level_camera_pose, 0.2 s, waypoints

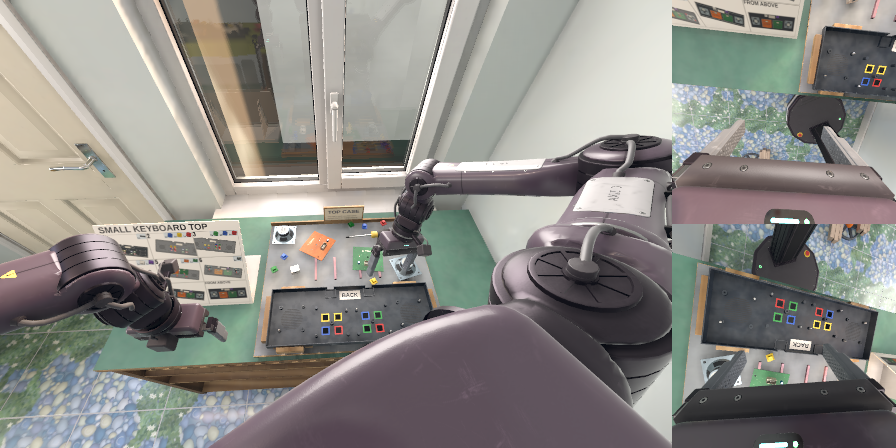R 149 639 351, -19 94 -29, -92 -28 -28, 110. L -296 559 147, 0 100 0, 100 0 5, 110. Base. Head -33 51. Camera 844, 0 78 63, 100 0 0
R537660338481594471408472472110 L426640287500600500600500505110 B500500500 E500500

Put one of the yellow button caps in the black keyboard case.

R534659340487595471409477466110
